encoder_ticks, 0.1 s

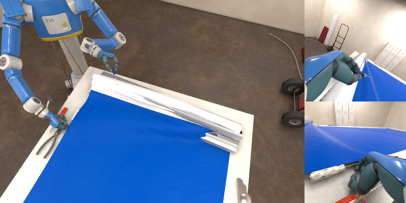R joints 55 30 -46 48 85 -39 13, 757 -95 -1, -6 57 -82, 100 10 -1, 5, tips 18 32 107, 18 61 108, 6 44 74. L joints 32 33 -24 120 -25 -102 135, 634 263 244, 94 0 -34, 0 -100 0, 7, tips 15 -36 124, 22 -59 124, 7 -58 125. Torso joints 663. Base. Camera 1430 188 1161, -48 21 -85, 34 94 4
2674,2387,1529,2597,3016,1602,2199,5,18,32,107,18,61,108,6,44,74,2409,2423,1773,3419,1764,885,3580,7,15,-36,124,22,-59,124,7,-58,125,663,0,0,2048

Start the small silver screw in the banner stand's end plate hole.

2673,2383,1530,2590,3017,1604,2193,5,18,33,107,18,61,108,6,44,74,2409,2423,1773,3419,1764,885,3580,0,17,-55,117,21,-47,119,5,-50,122,663,0,0,2048
